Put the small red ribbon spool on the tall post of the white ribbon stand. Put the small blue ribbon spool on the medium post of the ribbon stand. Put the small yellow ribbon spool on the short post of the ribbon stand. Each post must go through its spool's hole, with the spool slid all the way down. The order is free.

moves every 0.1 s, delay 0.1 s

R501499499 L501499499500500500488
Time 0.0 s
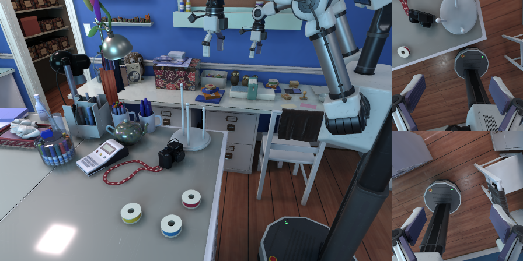C532 R581590592500600500553500585096e647514552 L516560487500600500553500585096e583513445

L498501495
L492504487500498501500
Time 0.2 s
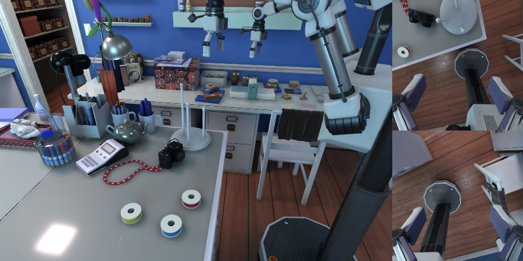C532 R581590592500600500553500585096e646514552 L515560486500600500553500585084e583513445

L484510479499495502500
L477517472498492503500
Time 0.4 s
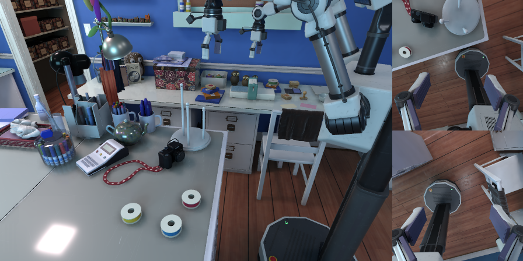C532 R581590593500600500553500585096e646514552 L513561484499600500551501586084e582513443

L473524469498488505500
L472528468498485507500
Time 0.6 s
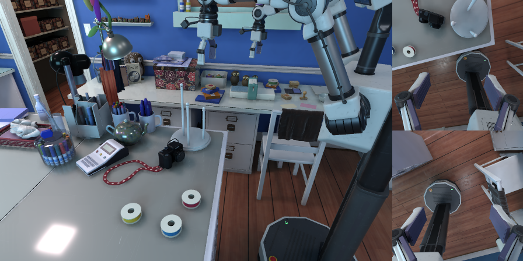C532 R581590592500600500553500585096e647514552 L506567476496600498543503590084e578514438

L474530469497483508500
L476531471497483509500
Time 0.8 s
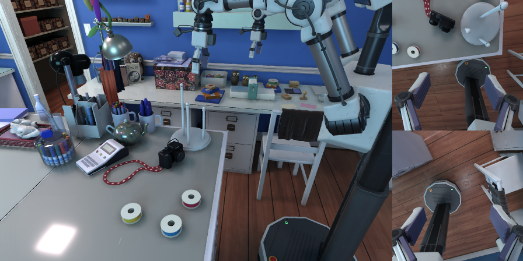C532 R581590592500600500553500585096e646514552 L501572471493600496534506594084e576514436

L478532472497483509500
L479533472497483510500
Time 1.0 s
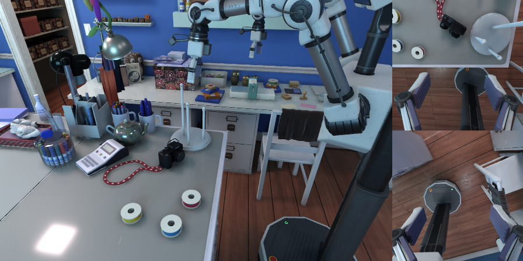C532 R581590592500600500553500585096e646514552 L495581463487599492518510598084e572516430

L479534471498483510500
L478535469498484511500
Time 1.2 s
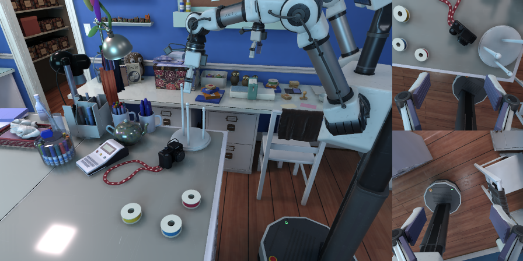C532 R581590592500600500553500585096e647514552 L492586459482598489509512599084e571516429

L478535468498484510500
L478536466498484510500
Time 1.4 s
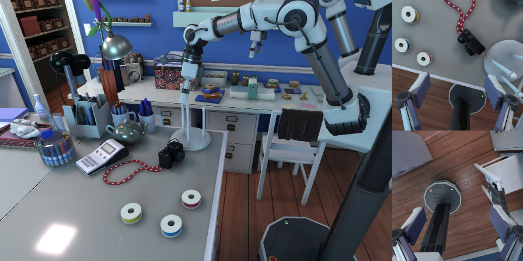C532 R581590592500600500553500585096e647514552 L485596451476596485493514599084e565520423

R502500500 L477535466498485510500
L476534466497485510500
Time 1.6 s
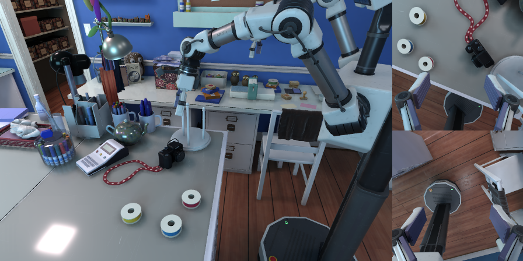C532 R581590592500600500553500585096e646514552 L481602445473595482484514598084e563521420

L476533466497484509500
L475533466497484509500
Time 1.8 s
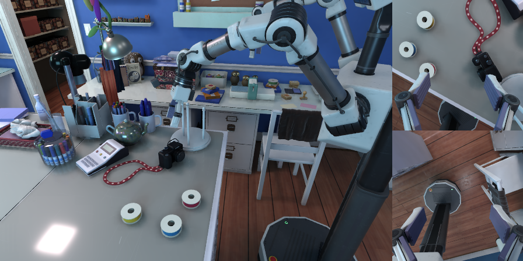C532 R581590592500600500553500585096e647514552 L476609438469592477473514595084e559525417

L475533466496483509500
L476531467496483509500
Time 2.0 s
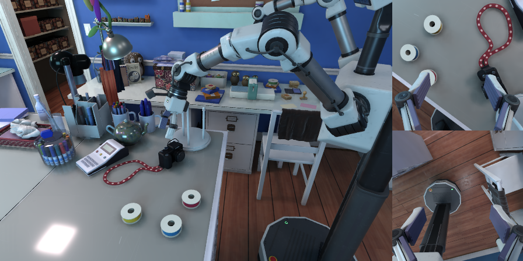C532 R581590592500600500553500585096e647514552 L470616431467590472461514591084e553530414

L477530468496483510500
L478530468496483510500
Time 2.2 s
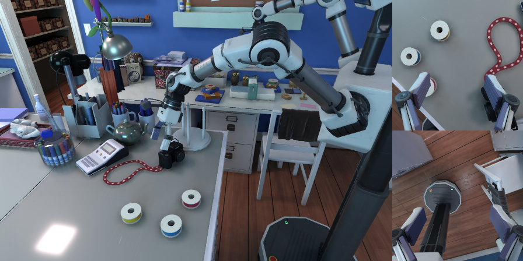C532 R581590592500600500553500585096e647514552 L464625422465587464446513583084e546539413

L480530468496484510500
L481529467496484510500
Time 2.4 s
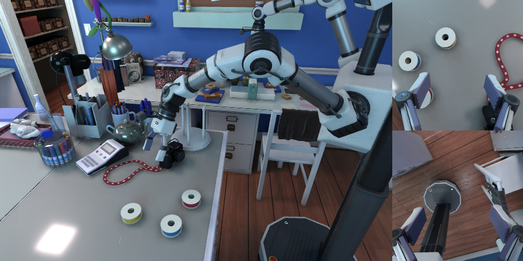C532 R581590592500600500553500585096e647514552 L460630417465584459438512578084e544542413

L482531466496484511500
L483532465495485512500
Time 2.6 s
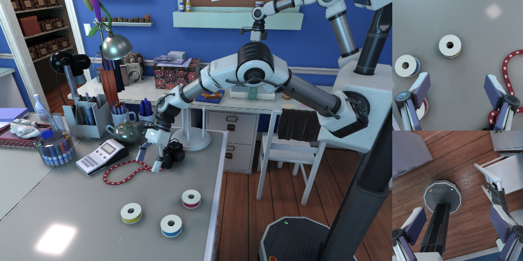C532 R581590592500600500553500585096e647514552 L456636410464581453429509570084e540548413

L485531467495487511500
L488529470496489510500
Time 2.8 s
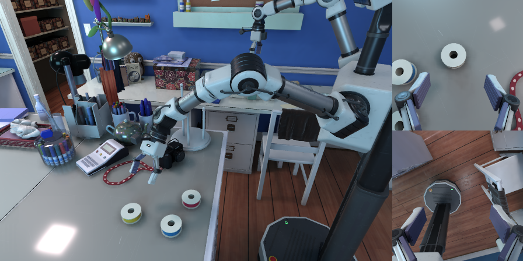C532 R581590592500600500553500585096e647514552 L451645401464575445420505559084e534559414

L492524477497492507500
L496518485498496505500
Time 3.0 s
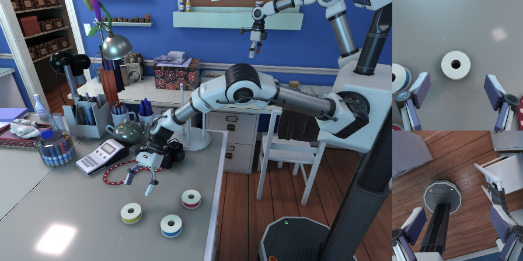C532 R581590592500600500553500585096e647514552 L449651396464572441416502554084e532565414

L499510492499498503500
L501503497
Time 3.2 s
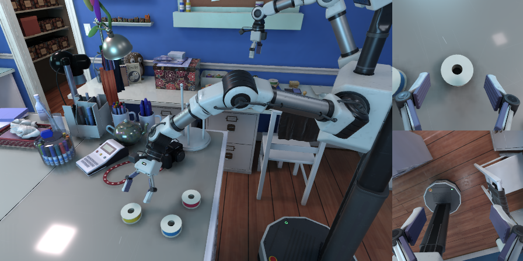C532 R581590592500600500553500585096e647514552 L448654394463571440415501553084e531567414

hold
hold
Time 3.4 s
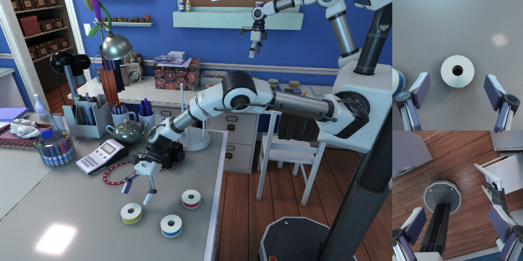C532 R581590592500600500553500585096e647514552 L448654393463571440415500553084e531568414

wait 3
L504497501
hold
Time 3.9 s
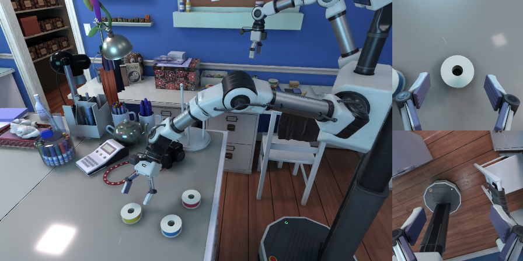C532 R581590592500600500553500585096e647514552 L448654393463571440415500553084e531568414

hold
hold
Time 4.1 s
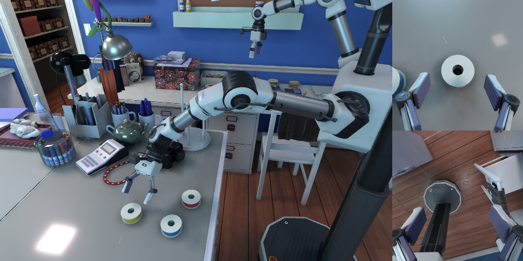C532 R581590592500600500553500585096e647514552 L448654394463571440415500553084e531568414

hold
L499506495
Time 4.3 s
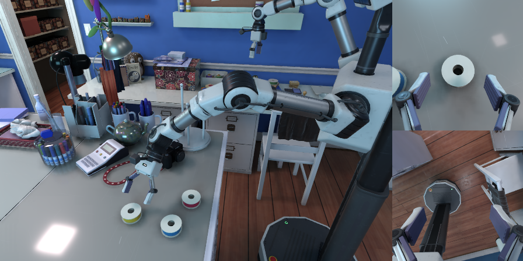C532 R581590592500600500553500585096e647514552 L448654394463571440415500553084e531568414

L496514490
L494519487
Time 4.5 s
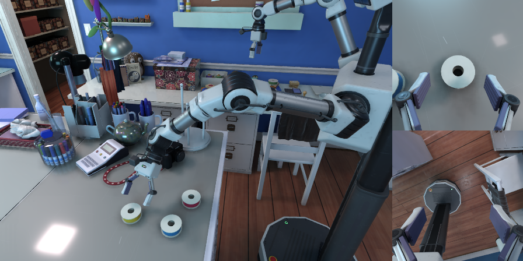C532 R581590592500600500553500585096e647514552 L448656392463571440415500553084e531569414

L494520487
L496516491
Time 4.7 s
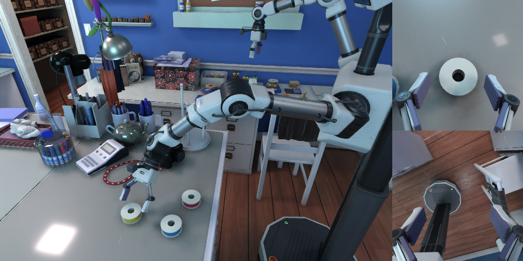C532 R581590592500600500553500585096e647514552 L445662389463571440415500552084e529576414

L499509495
L501502498
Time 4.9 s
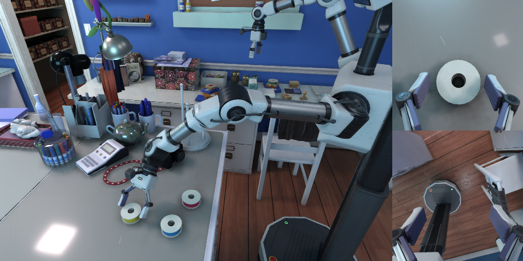C532 R581590592500600500553500585096e647514552 L445665387463571440415500552084e529578414

L502499500
hold
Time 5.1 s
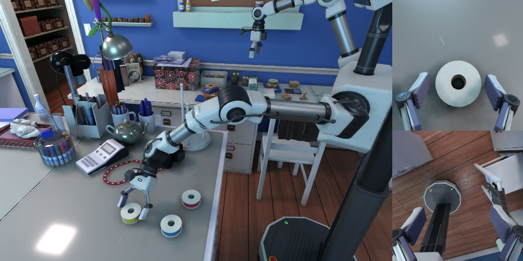C532 R581590592500600500553500585096e647514552 L444665387463571440415500553084e529579414

L502499500500500500474
hold
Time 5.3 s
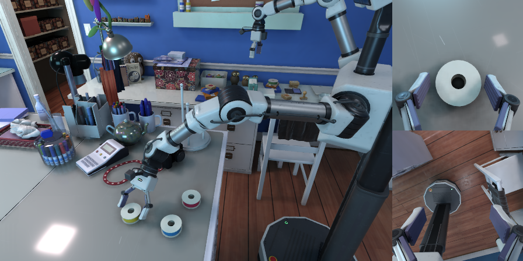C532 R581590592500600500553500585096e647514552 L444665387463571440415500553083e529579414

hold
hold
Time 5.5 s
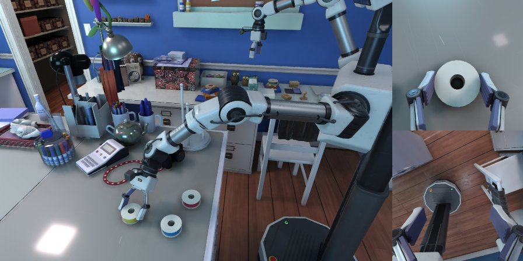C532 R581590592500600500553500585096e647514552 L444665387463571440415500553066e529579414

L503496501
L503488503
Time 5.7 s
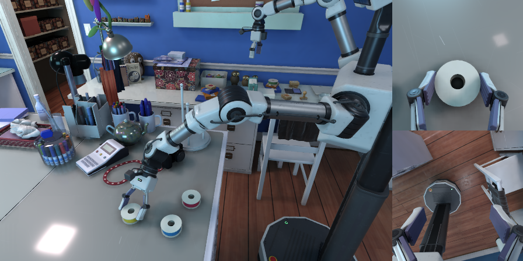C532 R581590592500600500553500585096e647514552 L444665387463571440415500553066e529579414

L503478506500499500500
L506467513501497500500
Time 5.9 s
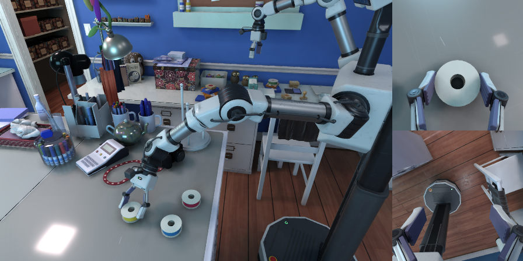C532 R581590592500600500553500585096e647514552 L445662388463571440415500552066e529578414

L511460520502495499500
L515457527503493499500
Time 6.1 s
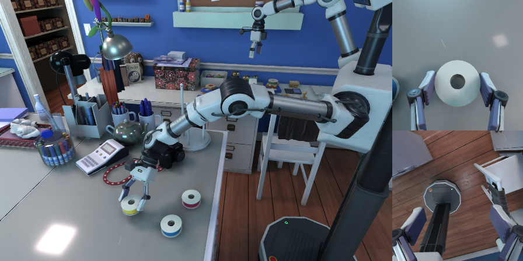C532 R581590592500600500553500585096e647514552 L446653392465572440413500550066e531569414

L518458532503493498500
L520459535502493497500
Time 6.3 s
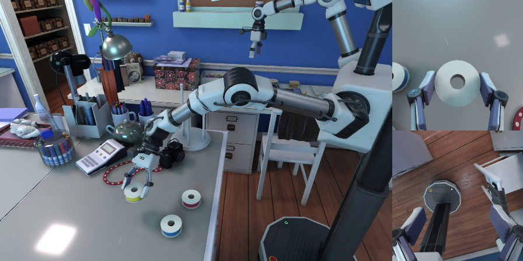C532 R581590592500600500553500585096e647514552 L450644399469574440411499545066e533562417

L521460536502492497500
L523462537502492497500
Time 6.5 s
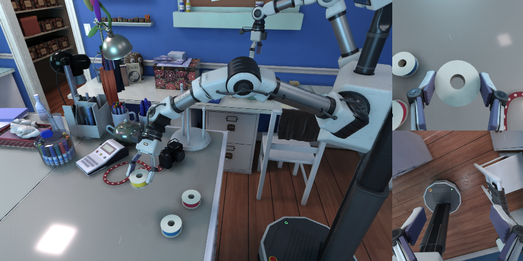C532 R581590592500600500553500585096e647514552 L454636407473575439409500541066e535556421

L525463537502493497500
L527464537502494497500
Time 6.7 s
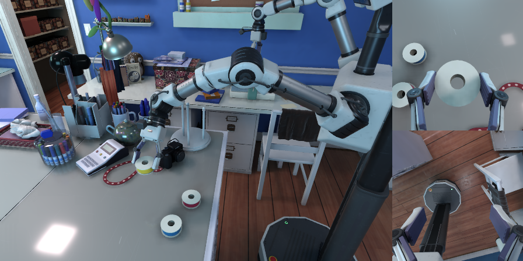C532 R581590592501600500553500585096e647514552 L457630412477576439407501537066e537554423

L528465538501494498500
L528467539501494498500
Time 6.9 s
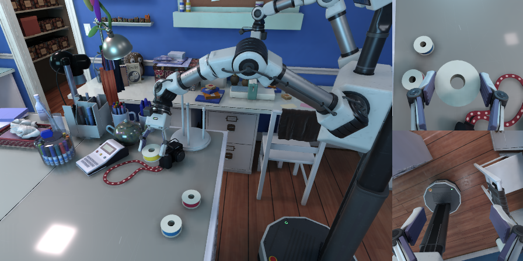C532 R581590592500600500553500585096e647514552 L464621422481577439405502533066e542545429

L528469540501494498500
L528470541500495498500
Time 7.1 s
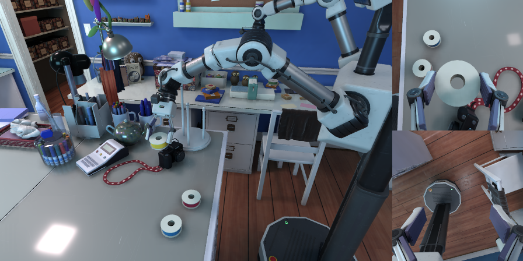C532 R581590592500600500553500585096e647514552 L469615431484577439404503529066e545541435

L529471542500495498500
L530473543500496499500
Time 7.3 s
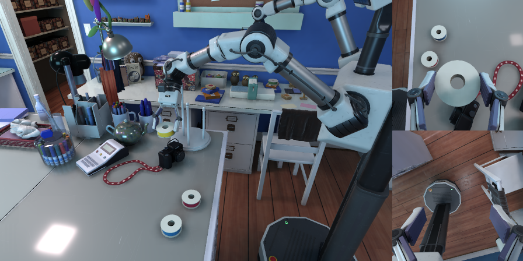C532 R581590592500600500553500585096e647514552 L475609439487577438404504526066e549538441

L530475543499496500500
L531478544499496500500
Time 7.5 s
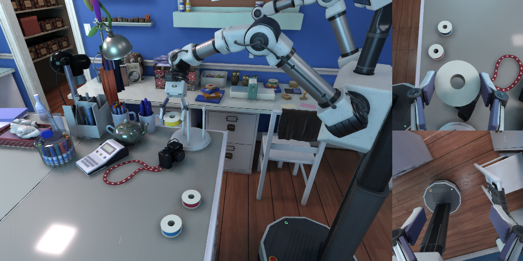C532 R581590592501600500553500585096e647514552 L481603448488577437403504523066e554535447

L531482545499496500500
L531486546499496500500
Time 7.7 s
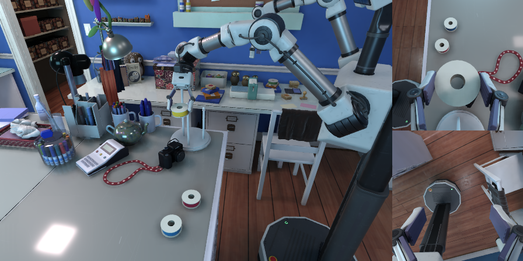C532 R581590592500600500553500585096e647514552 L487599458490576436402504521066e558533454

L531489547498496501500
L531495547498495501500
